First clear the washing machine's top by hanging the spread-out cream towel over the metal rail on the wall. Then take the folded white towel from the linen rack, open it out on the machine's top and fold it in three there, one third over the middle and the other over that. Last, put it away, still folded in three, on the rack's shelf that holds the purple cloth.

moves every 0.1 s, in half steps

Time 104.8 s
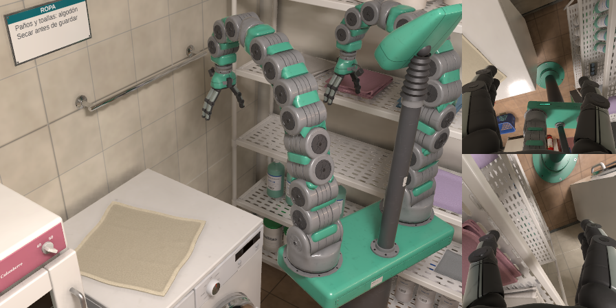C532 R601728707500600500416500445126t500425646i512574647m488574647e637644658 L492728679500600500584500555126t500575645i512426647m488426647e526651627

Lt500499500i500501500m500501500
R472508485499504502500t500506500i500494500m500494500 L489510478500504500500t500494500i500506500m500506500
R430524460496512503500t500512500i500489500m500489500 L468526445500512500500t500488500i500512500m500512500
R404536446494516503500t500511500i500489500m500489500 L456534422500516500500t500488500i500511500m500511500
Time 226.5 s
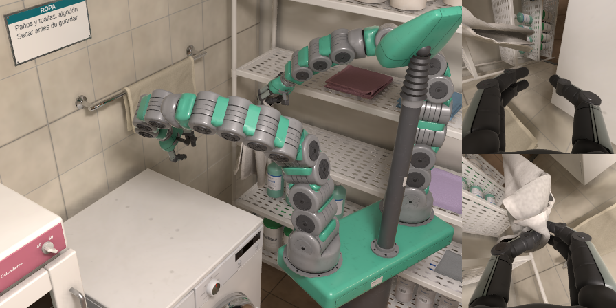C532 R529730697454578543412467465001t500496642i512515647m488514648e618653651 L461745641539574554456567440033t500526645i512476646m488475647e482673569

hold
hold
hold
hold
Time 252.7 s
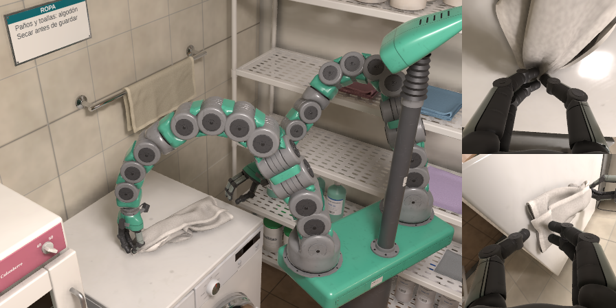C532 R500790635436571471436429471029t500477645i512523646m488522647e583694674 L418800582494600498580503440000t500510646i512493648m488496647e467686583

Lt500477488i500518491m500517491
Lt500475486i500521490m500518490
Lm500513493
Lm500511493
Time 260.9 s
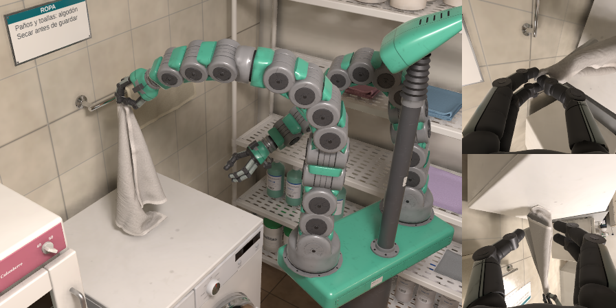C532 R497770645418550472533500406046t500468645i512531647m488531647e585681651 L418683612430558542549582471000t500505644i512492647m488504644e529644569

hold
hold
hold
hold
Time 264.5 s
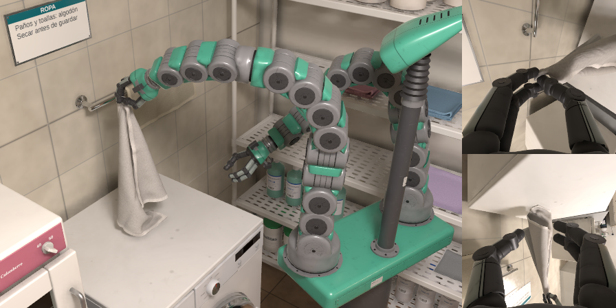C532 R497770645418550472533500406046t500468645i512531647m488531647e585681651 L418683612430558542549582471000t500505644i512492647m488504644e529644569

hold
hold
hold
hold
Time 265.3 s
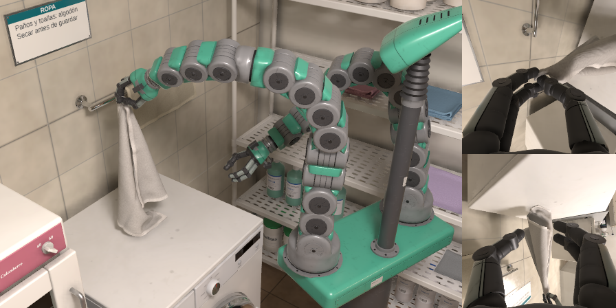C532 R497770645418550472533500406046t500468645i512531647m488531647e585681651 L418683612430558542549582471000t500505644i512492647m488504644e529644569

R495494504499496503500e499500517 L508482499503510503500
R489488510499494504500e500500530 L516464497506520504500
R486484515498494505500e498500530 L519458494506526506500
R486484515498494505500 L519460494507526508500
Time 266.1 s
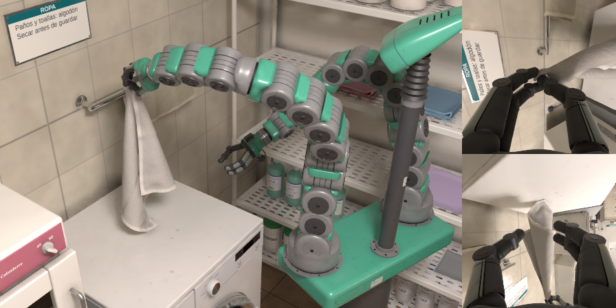C532 R493764649419545463541499409046t500468645i512531647m488531647e583681661 L425668611441546566531589466000t500505644i512492647m488504644e527646549

R487486513498494505500 L514474497503530503500
R486486513498494505500 L515484499499534498500
R486486513498494505500 L515488499499536498500
R488486515498494505500 L515492501499538498500
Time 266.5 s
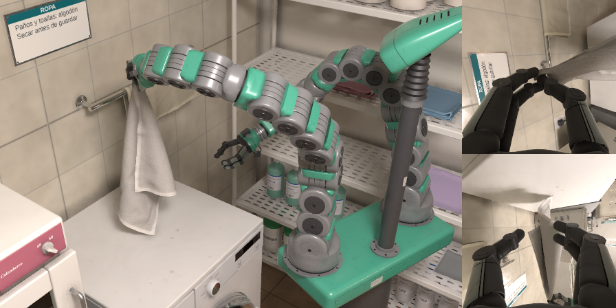C532 R490761652419541458545499411046t500468645i512531647m488531647e581682665 L429664611458545579522589461000t500505644i512492648m488504644e518649543

R488486515498492505500 L515492499502538499500
R487486513498492505500 L513492502504538499500
R486484513498494507500 L514492504506538500500
R486482513498494507500 L513492502509538501500
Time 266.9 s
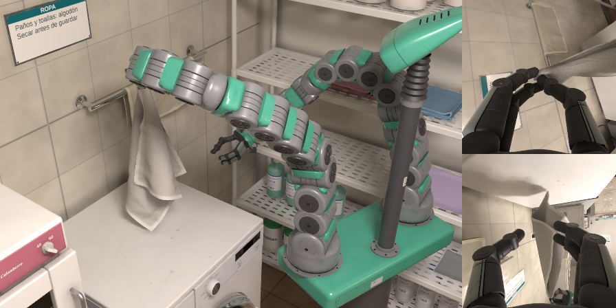C532 R487758655420538454550499413046t500468645i512531647m488531647e579683669 L433662611481543588510590459000t500505644i512492648m488504644e504655542

R487484513498494505500 L513494502513538502500
R489488512498494505500 L513492502516534503500
R494494506 L508496504510522503500e458524508
hold
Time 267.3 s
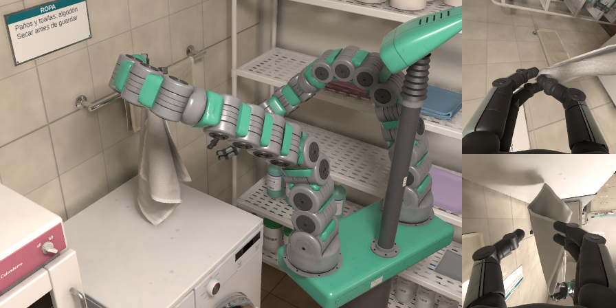C532 R485755657421535450554500416046t500468645i512531647m488531647e578684672 L436660611500535594500594465000t500505644i512492648m488503644e492662543

hold
hold
hold
R499500503
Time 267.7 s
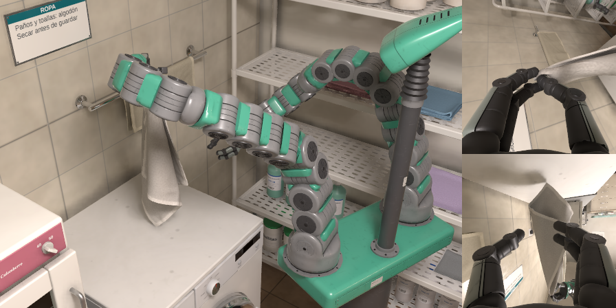C532 R485755657421534450553500415046t500468645i512531647m488531647e578684672 L436660611501534594499594466000t500505644i512492648m488503644e492662543

hold
R500500500
hold
hold
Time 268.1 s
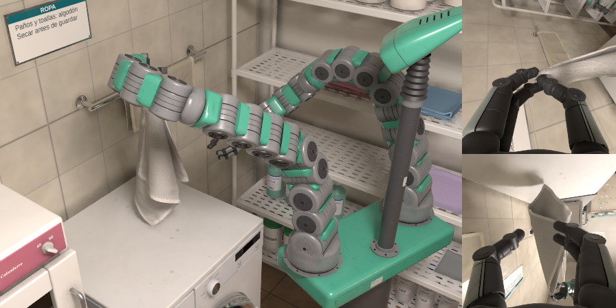C532 R485755657421534450553500415046t500468645i512531647m488531647e578684672 L436660611501534594499594466000t500505644i512492648m488503644e492662543

hold
hold
hold
hold
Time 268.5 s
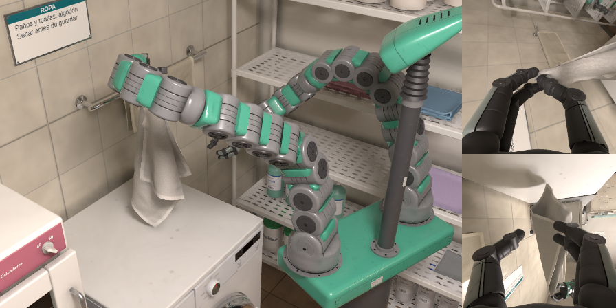C532 R485755657421534450553500415046t500468645i512531647m488531647e578684672 L436660611501534594499594466000t500505644i512492648m488503644e492662543

hold
hold
hold
hold
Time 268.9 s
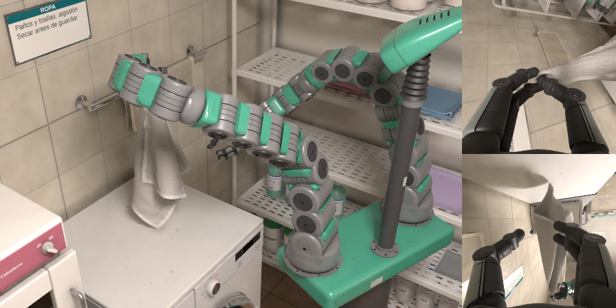C532 R485755657421534450553500415046t500468645i512531647m488531647e578684672 L436660611501534594499594466000t500505644i512492648m488503644e492662543

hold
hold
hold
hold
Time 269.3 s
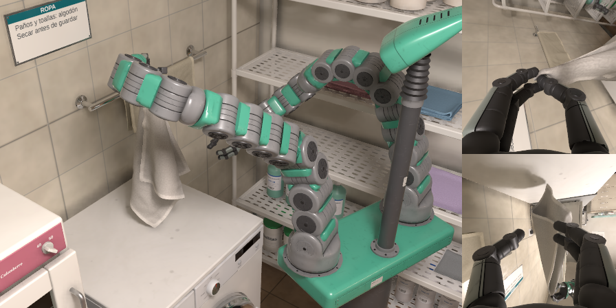C532 R485755657421534450553500415046t500468645i512531647m488531647e578684672 L436660611501534594499594466000t500505644i512492648m488503644e492662543

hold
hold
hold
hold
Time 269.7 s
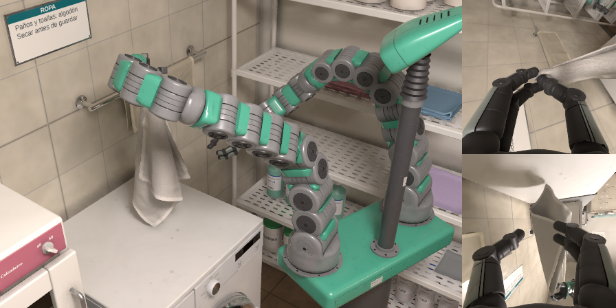C532 R485755657421534450553500415046t500468645i512531647m488531647e578684672 L436660611501534594499594466000t500505644i512492648m488503644e492662543

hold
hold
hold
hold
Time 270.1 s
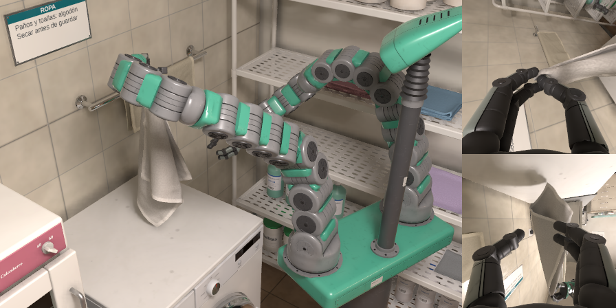C532 R485755657421534450553500415046t500468645i512531647m488531647e578684672 L436660611501534594499594466000t500505644i512492648m488503644e492662543

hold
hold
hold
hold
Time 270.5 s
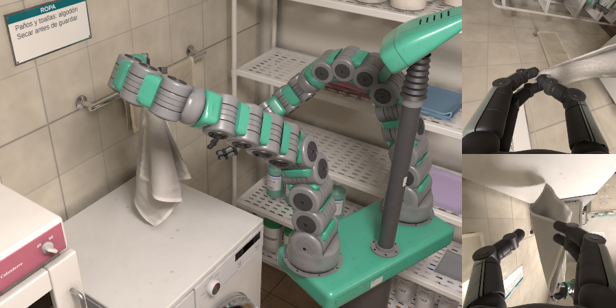C532 R485755657421534450553500415046t500468645i512531647m488531647e578684672 L436660611501534594499594466000t500505644i512492648m488503644e492662543

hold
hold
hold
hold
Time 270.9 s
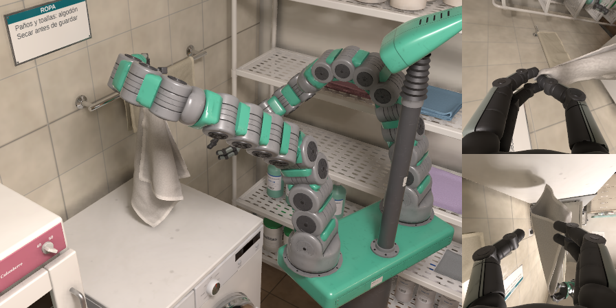C532 R485755657421534450553500415046t500468645i512531647m488531647e578684672 L436660611501534594499594466000t500505644i512492648m488503644e492662543

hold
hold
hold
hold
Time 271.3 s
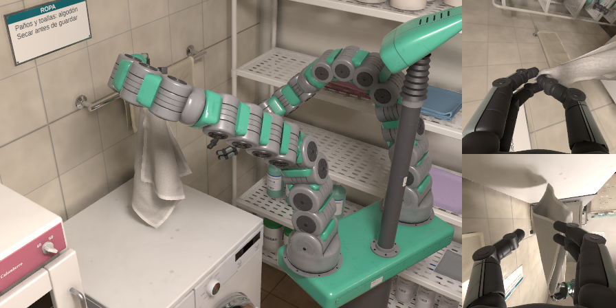C532 R485755657421534450553500415046t500468645i512531647m488531647e578684672 L436660611501534594499594466000t500505644i512492648m488503644e492662543

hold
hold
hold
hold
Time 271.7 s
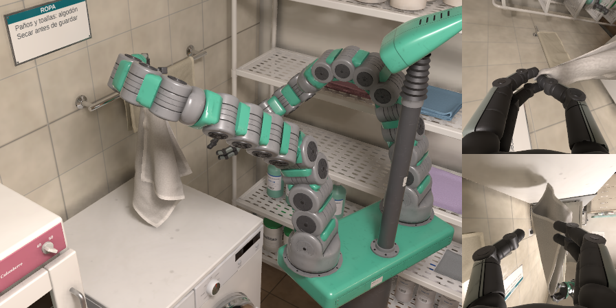C532 R485755657421534450553500415046t500468645i512531647m488531647e578684672 L436660611501534594499594466000t500505644i512492648m488503644e492662543

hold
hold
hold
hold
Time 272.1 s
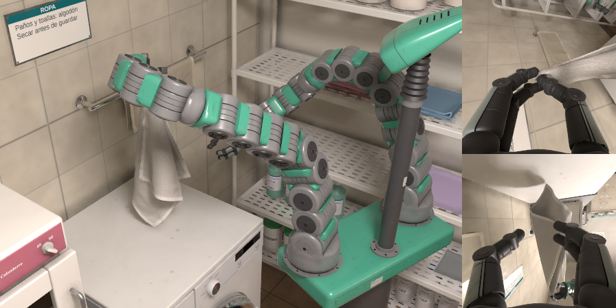C532 R485755657421534450553500415046t500468645i512531647m488531647e578684672 L436660611501534594499594466000t500505644i512492648m488503644e492662543

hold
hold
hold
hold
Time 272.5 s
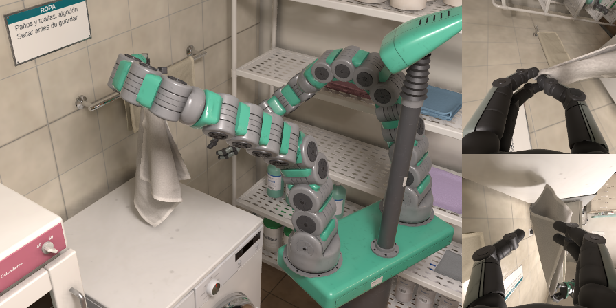C532 R485755657421534450553500415046t500468645i512531647m488531647e578684672 L436660611501534594499594466000t500505644i512492648m488503644e492662543

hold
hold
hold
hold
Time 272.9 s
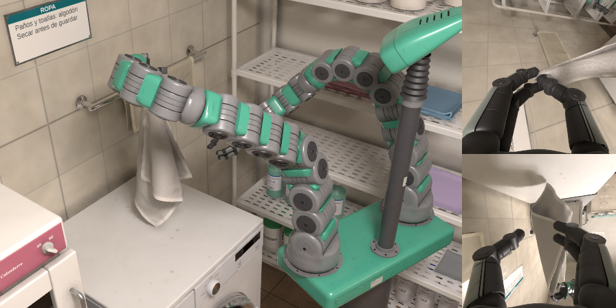C532 R485755657421534450553500415046t500468645i512531647m488531647e578684672 L436660611501534594499594466000t500505644i512492648m488503644e492662543

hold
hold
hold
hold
